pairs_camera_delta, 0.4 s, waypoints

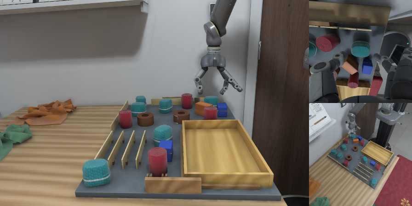R 273 -62 1123, 2 95 30, 100 0 -8, 78, tips 0 -52 176, 30 122 160, 0 49 178, -30 124 158. Camera 423, -6 -95 -31

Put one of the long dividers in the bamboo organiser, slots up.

position x=-1 y=-24 z=-8 rotation rx=-0.1 ry=+0.0 rz=-0.2 grip=-1 thumb thumb_x=+0 thumb_y=+0 thumb_z=+0 index index_x=+0 index_y=+3 index_z=-3 middle middle_x=+0 middle_y=+1 middle_z=+0 ring ring_x=+0 ring_y=+2 ring_z=-2
